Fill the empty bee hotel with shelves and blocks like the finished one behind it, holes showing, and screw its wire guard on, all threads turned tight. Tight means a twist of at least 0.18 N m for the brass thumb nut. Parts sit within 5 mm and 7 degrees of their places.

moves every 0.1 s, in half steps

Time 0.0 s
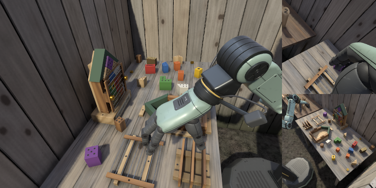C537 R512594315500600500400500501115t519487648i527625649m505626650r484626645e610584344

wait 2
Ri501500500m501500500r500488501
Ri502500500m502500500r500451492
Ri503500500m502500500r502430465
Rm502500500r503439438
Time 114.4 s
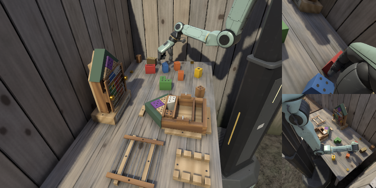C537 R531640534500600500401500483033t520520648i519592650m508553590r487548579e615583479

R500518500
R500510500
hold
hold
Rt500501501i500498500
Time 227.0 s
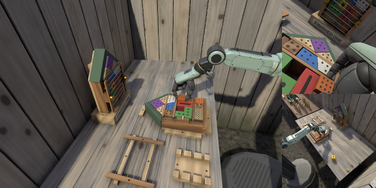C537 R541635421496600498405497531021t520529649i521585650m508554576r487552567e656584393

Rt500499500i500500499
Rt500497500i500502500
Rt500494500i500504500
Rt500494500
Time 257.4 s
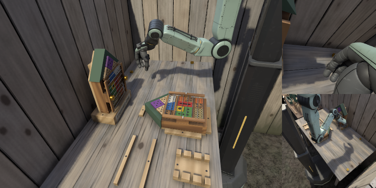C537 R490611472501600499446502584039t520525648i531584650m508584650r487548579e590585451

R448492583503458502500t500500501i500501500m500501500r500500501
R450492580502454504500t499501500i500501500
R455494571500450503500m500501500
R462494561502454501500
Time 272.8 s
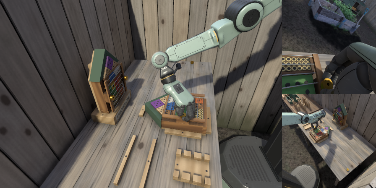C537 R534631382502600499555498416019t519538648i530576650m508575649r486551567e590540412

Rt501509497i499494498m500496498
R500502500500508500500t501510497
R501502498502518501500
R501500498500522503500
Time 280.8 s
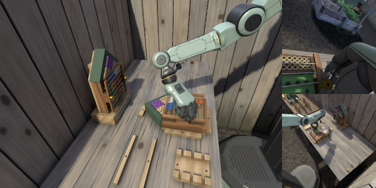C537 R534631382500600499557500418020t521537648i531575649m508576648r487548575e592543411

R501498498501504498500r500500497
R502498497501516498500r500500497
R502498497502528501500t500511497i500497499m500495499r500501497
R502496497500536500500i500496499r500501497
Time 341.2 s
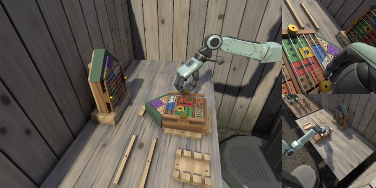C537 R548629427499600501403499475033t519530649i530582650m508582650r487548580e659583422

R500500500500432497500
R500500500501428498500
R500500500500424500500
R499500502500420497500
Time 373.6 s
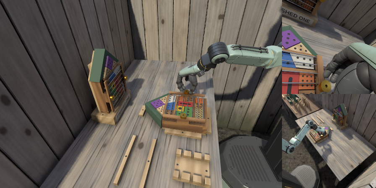C537 R548630427501600500433501574031t519531649i530581649m508581650r486550571e657583416

R502500501499436502500m501501500r500499506
R502502501499438502500r500499506
R500502500499442502500r500499504
R500500500499442502500
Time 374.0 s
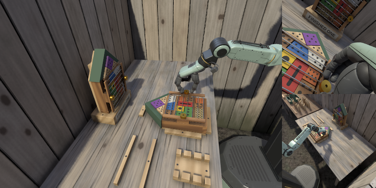C537 R548630427501600501406501534033t519530649i530582649m508582650r486549578e663584418

R500500500500442500500
R500500500498444499500r500500501
R499500502498444499500
R499500502500442500500
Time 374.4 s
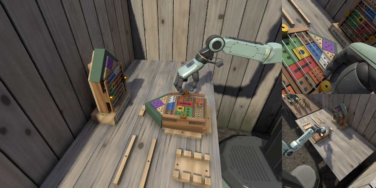C537 R548630427501600501401501486033t519530649i530582649m509583650r486549580e661584420

R500500500498438499500
R500500500498436499500
R502500501498432499500
R502500501498426499500
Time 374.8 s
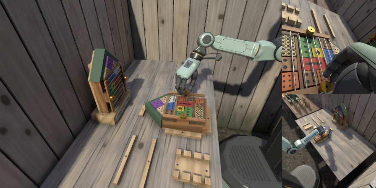C537 R548630427500600501419501441033t519530649i530582649m509583650r486549580e651582425

R499500502498422499500t500502500m500498500
R499506502498418499500t500505500i500496500m500495500
R500510500500416497500t500508500i500493500m500492500
R500508500501440498500t500504500i500491500m500495500
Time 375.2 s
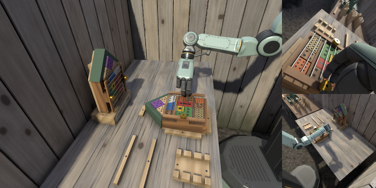C537 R548631427500600500461500408027t519533649i530580650m509579650r486549580e634576431

R500502500500474500500t500499500i500496500m500495500
R501500498m500496500
Rt500506499m500498500r500500499
Rt501512497i500498499m499498498r500500496
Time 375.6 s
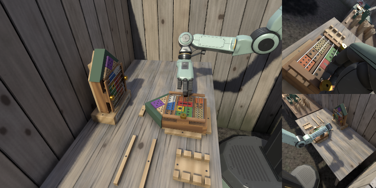C537 R548631427500600500480500402022t520533649i530575650m509574650r486549580e631574432

R500502500501526498500i500497499
R501500498500562497500t501511497m500497498r500500496
R502498497501582498500t501513497i499496499m500495498r500500497
R502500497503584500500t501514496i499495498m500494498r500500497
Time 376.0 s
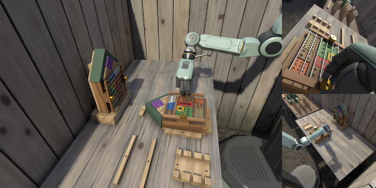C537 R548631427502600500445501417020t519536648i531574649m508575649r486549575e641579429

R501500498502580501500t503516495i499494498m500492497r500501497
R501500498500574503500t504518495i499493498r500501497
R501498498502570501500m499491497r500501497
R500498497502564501500r500501497
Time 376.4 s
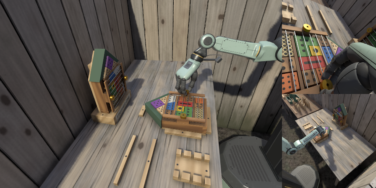C537 R548631427502600500409502459018t519537648i531574649m508575649r486550571e656583423

R500500497502560501500r500501497
R500498497502560501500
R500498497502558501500r500501498
R500500497502558501500
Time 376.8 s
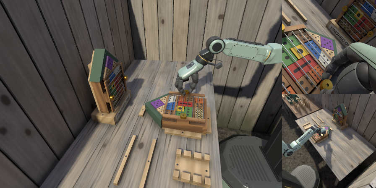C537 R548631427502600500400502503018t519537648i531573649m507574650r486551568e662584420

R501500498502558501500
R500498500502558501500
R498498499503558500500
R498500499503558500500
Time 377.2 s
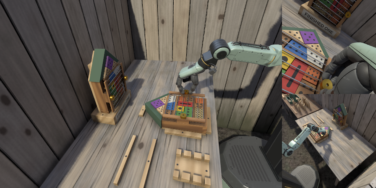C537 R548631427501600500408501540018t519537648i531574649m507575650r486551567e662584418

R498500499500562500500
R500498500500566500500
R498498499503572500500
R498500499503576500500
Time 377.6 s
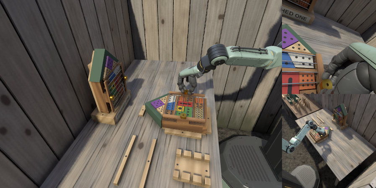C537 R548631427501600500443501582018t519537648i531574649m507574650r486551567e653582415

R500500500501580498500
R500498500501584498500
R500498500501580498500t502512497i499494499m500494498
R500498500501556498500t500503499i500498499m500498499
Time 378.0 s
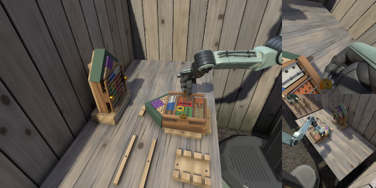C537 R548632427500600500501500600018t520537648i531574650m507574650r486551567e637577411

Rt500499500i500500499m500501500
R500494500498474499500i500501500
R500490500498434499500t500499500m500501500
R502490501500418500500t500499500i500501500
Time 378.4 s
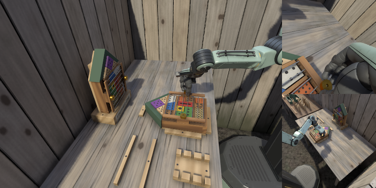C537 R548631427502600500487500599022t519535648i531576650m507576650r486551567e640578412

R502496501500416500500t500497500i500503500m500503500
R502500501499420502500t500495500i499506500m500505500r500498504
R500500500499426502500t500496500m500505500r500497507
R500500500499430502500m501503500r500498509
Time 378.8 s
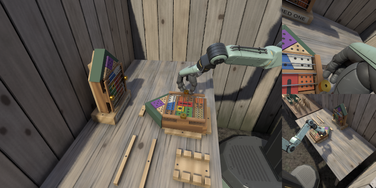C537 R548630427502600500439501579029t519531648i531580650m507580650r486550569e655583416

R500500500499434502500r500499507
R500500500499436502500r500500505
R500500500499438502500r500500503
R502500501497440500500
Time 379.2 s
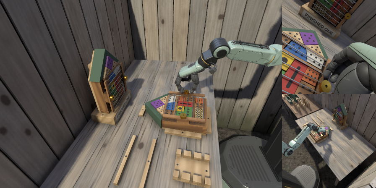C537 R548630427502600501408501540032t519530648i530582650m508582650r486548578e662584418

R500500500497442500500r500500501
R500500500499444502500
R500500500499444502500
R500500500498442499500
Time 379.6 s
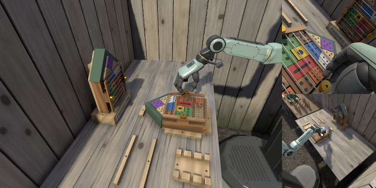C537 R548630427501600501400501491032t519530648i530582650m508582650r486548579e661584420

R499500502498440499500
R499500502498436499500
R500500500498434499500m500499500
R500504500498430499500t500504500i500497500m500496500
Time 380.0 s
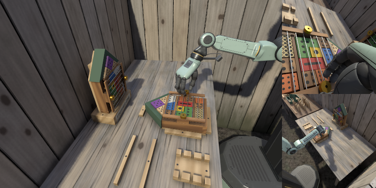C537 R548630427501600501416501446032t519530648i530582650m508582650r486548579e652582424

R502510501498426499500t500507500i500493500m500495500
R499510502498436499500t500510500i500490500m500495500
R499506502498466499500t500499500i500495500m500495500
Ri500496500m500495500
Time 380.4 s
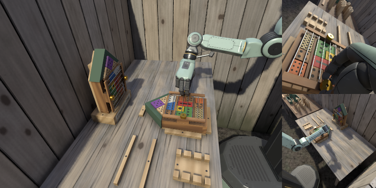C537 R548632427501600500446500416022t519534649i531575650m508576650r486548579e641578429

Rt501506498i500498499m500498499
Rt501515497i499494498m500496498r500500497
R501502498500512500500t502521495i499492497m499493496
R501502498502542501500t502519495r500500496
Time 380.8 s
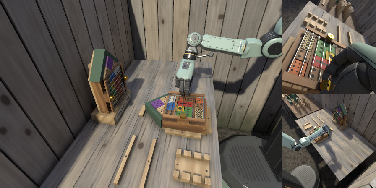C537 R548632427501600500444501417019t519536648i531574650m508574649r486549577e642579429

R501502498502566501500t503519494i498491497m499492496r500500497
R501500498502572501500i498490497m500492497r500500497
R500500497502570501500t503518495r500500497
R500502497502566501500r500501497
